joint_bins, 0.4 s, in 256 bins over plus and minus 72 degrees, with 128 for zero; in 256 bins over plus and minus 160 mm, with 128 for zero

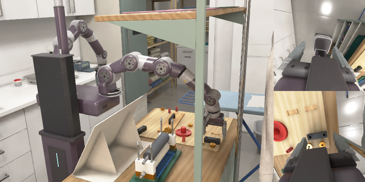R joints 83 64 21 43 21 52 -97, 187 -725 65, 28 0 -96, 1 -100 0, 91. L joints -8 24 21 100 0 35 8, 444 134 178, 0 0 -100, 0 -100 0, 94. Torso joints 766. Base. Camera -1117 -1024 693, 83 47 -28, 48 -88 -5

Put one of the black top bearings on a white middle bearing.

128 130 128 127 129 127 126 248 128 128 128 128 128 128 128 255 128 128 128 128
